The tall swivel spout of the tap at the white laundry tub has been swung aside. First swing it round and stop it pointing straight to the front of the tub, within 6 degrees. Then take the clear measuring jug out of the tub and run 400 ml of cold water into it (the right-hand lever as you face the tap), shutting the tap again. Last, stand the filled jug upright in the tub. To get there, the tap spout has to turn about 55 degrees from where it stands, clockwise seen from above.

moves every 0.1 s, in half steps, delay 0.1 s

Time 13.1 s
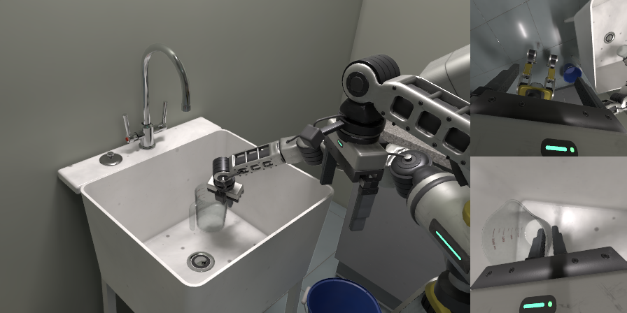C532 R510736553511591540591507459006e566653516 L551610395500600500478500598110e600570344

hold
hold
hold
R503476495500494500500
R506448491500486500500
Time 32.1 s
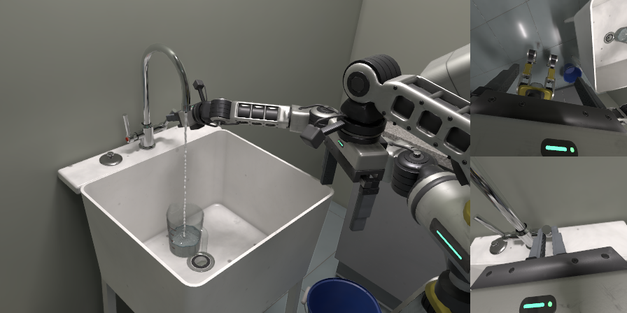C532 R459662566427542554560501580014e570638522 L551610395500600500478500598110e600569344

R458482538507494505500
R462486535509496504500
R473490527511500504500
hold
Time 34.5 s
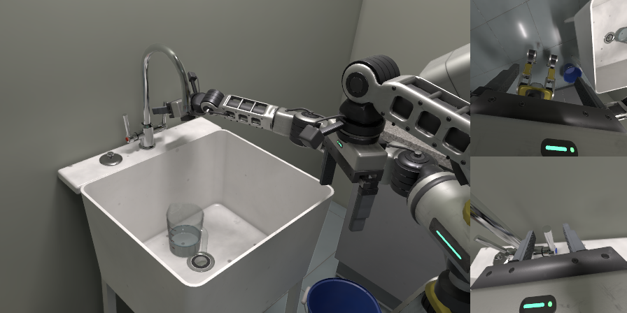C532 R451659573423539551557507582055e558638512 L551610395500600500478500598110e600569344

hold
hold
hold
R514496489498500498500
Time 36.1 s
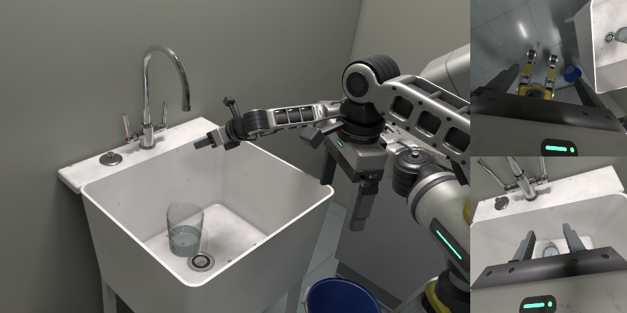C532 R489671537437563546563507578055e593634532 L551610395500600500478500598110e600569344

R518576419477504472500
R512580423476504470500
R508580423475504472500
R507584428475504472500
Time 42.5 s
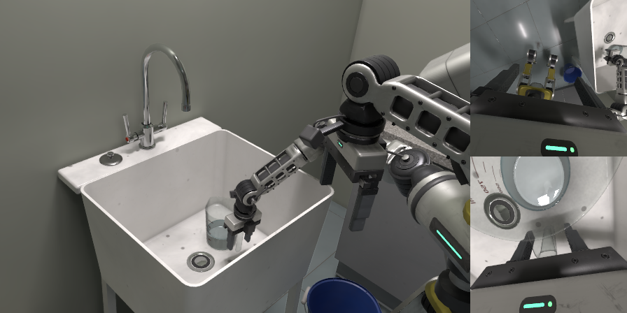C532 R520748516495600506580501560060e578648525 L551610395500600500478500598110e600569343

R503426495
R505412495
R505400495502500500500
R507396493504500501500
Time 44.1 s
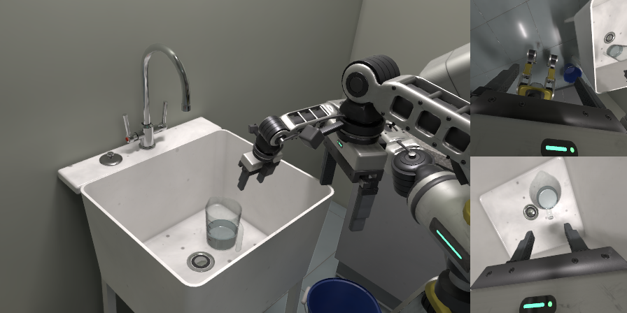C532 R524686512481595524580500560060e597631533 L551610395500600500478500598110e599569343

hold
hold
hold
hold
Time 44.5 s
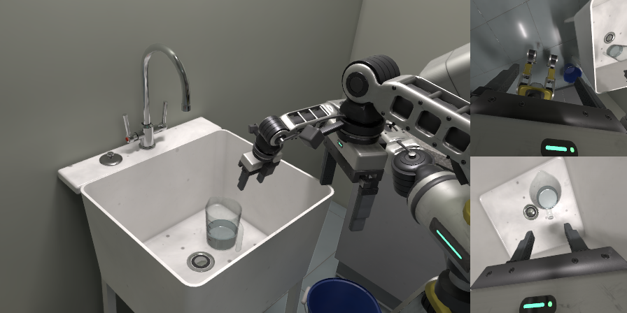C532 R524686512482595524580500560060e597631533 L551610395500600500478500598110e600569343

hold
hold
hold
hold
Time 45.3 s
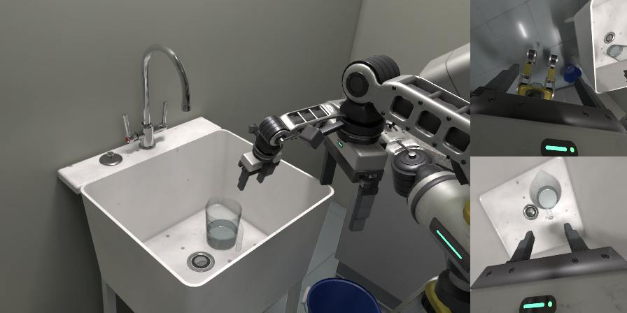C532 R524686512482595524580500560060e597631533 L551610395500600500478500598110e600569343

done
